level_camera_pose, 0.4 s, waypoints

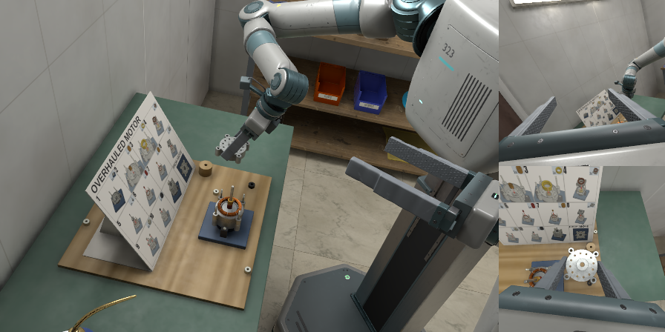R 57 778 905, -41 90 16, 37 1 93, 72. L 233 392 463, -76 7 65, 64 27 72, 128. Base. Camera 1783, 9 68 73, 99 -13 0
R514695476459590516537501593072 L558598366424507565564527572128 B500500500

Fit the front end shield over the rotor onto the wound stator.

R516689443456590508518500598062 L558598365
